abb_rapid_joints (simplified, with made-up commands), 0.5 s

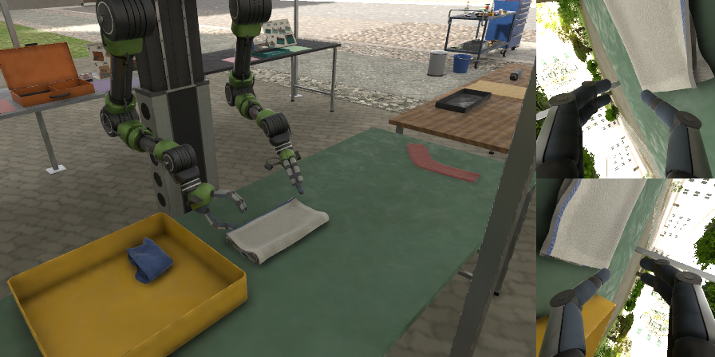R joints -2 -34 124 -1 -56 -36, 418 -158 101, 84 40 -37, 15 48 86, 40, tips 0 -29 145, 12 28 147, -12 28 146. L joints -19 -31 123 -10 -61 -19, 421 99 101, 82 -43 -38, -15 48 -87, 40, tips 0 29 145, 12 -28 147, -12 -28 147. Torso joints 676. Base. Camera 1155 -709 705, -65 60 -47, 69 73 -3
T_ROB_R: MoveAbsJ [-2.3,-34.2,123.6,-1.5,-56.4,-36.0], v10, fine, tool0;
T_ROB_R: g_MoveTo 40.0;
T_ROB_R: Set_thumb [0.0,-29.1,145.4];
T_ROB_R: Set_index [11.5,27.8,146.8];
T_ROB_R: Set_middle [-11.5,28.0,146.4];
T_ROB_L: MoveAbsJ [-19.1,-31.4,122.8,-9.8,-61.0,-19.0], v10, fine, tool0;
T_ROB_L: g_MoveTo 40.2;
T_ROB_L: Set_thumb [0.0,29.3,145.4];
T_ROB_L: Set_index [11.5,-27.8,146.7];
T_ROB_L: Set_middle [-11.5,-28.1,146.9];
Set_torso [675.7];
Set_base [0.0,0.0,0.0];

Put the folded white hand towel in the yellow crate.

T_ROB_R: MoveAbsJ [-10.1,-30.2,124.6,7.1,-69.5,16.0], v80, fine, tool0;
T_ROB_R: g_MoveTo 39.7;
T_ROB_R: Set_thumb [0.0,-29.2,145.3];
T_ROB_R: Set_index [11.5,27.9,146.7];
T_ROB_R: Set_middle [-11.5,28.1,146.4];
T_ROB_L: MoveAbsJ [-24.0,-26.5,123.0,2.3,-71.4,28.8], v100, fine, tool0;
T_ROB_L: Set_thumb [0.0,29.4,145.4];
T_ROB_L: Set_index [11.5,-28.3,146.6];
T_ROB_L: Set_middle [-11.5,-28.2,146.8];
Set_base [0.0,0.2,0.0];
